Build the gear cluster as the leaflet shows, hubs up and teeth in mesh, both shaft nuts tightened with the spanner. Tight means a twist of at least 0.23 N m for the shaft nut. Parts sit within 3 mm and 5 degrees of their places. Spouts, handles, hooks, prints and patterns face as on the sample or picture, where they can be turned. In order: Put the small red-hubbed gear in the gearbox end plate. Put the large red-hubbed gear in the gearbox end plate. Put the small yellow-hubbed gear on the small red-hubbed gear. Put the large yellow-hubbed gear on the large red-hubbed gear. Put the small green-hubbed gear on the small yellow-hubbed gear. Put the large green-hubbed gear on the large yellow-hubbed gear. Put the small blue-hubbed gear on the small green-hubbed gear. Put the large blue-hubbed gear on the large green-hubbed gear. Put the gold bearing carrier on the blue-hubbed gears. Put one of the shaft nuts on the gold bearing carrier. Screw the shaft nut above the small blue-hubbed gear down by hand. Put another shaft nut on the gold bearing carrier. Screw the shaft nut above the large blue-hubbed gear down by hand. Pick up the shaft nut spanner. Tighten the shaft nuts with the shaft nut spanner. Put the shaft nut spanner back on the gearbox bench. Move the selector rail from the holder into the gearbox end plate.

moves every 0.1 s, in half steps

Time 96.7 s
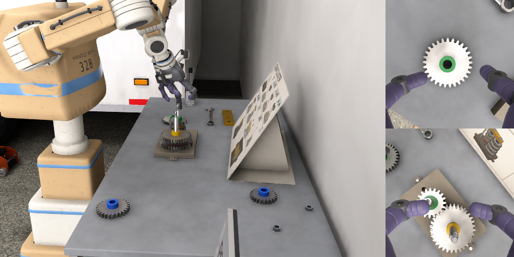C521 R494599570537585538569502427044t500470630i500530630e460521493 L480625630525595519560500420060t500544646i500468633e470524655

R555474406499532499500 L505564515508474488500t500492490i500502497
R555482406499532499500 L499542504503488494500t500489487i500501499
R555488409497532500500 L497520500501496499500t500490496i500506498
R555490409497530500500 Lt500502502i500501500
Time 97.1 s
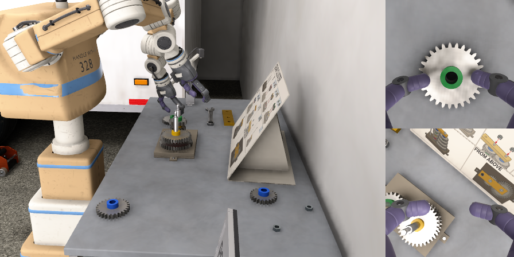C521 R506596550545585528550502413044t500470630i500530630e457520482 L481636632527593526570500428044t500531633i500471630e473533649

R556494405499532499500 Lt500502499
R556496405500532500500 Lt500500495
R557498408500532500500 Lt500496495
R555498409499532499500e495504487 Lt500497499i500506498
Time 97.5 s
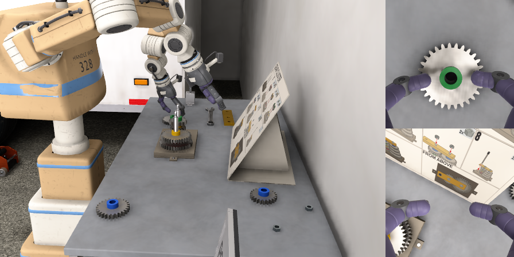C521 R519595530550585517529502404044t500470630i500530630e454522475 L481636632527593526570500428044t500532631i500471630e473533649

R557496408497532497500 Lt500493499i500513495
R555496406499532499500 Lt500501500i500501500
R555498406499532499500 Lt500501499i500494502
R557498408499532499500
